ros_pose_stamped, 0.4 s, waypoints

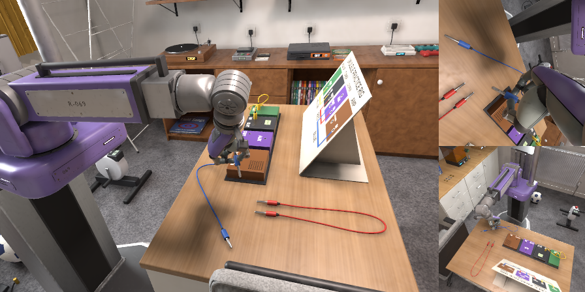R 537 166 142, 31 54 -78, -87 -17 -47, 0, tips 19 37 104, 19 58 103, 7 32 69, -8 29 64, -17 31 56. Base. Camera 767 -348 550, -40 74 -54, 90 43 -9
pose: {position: {x: 0.5370, y: 0.1656, z: 0.1421}, orientation: {x: -0.765, y: 0.553, z: 0.032, w: 0.329}}
gripper: {position: 0.0000}
thumb: {thumb_x: 0.0189, thumb_y: 0.0367, thumb_z: 0.1041}
index: {index_x: 0.0193, index_y: 0.0581, index_z: 0.1034}
middle: {middle_x: 0.0067, middle_y: 0.0323, middle_z: 0.0694}
ring: {ring_x: -0.0077, ring_y: 0.0288, ring_z: 0.0637}
little: {little_x: -0.0167, little_y: 0.0308, little_z: 0.0558}
base: {forward: 0.0000, left: 0.0000, turn_left: 0.000}

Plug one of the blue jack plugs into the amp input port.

pose: {position: {x: 0.5100, y: 0.2329, z: 0.1592}, orientation: {x: -0.660, y: 0.577, z: 0.207, w: 0.435}}
gripper: {position: 0.0003}
thumb: {thumb_x: 0.0211, thumb_y: 0.0564, thumb_z: 0.0881}
index: {index_x: 0.0239, index_y: 0.0393, index_z: 0.0887}
middle: {middle_x: 0.0066, middle_y: 0.0318, middle_z: 0.0699}
ring: {ring_x: -0.0080, ring_y: 0.0291, ring_z: 0.0622}
little: {little_x: -0.0162, little_y: 0.0308, little_z: 0.0566}
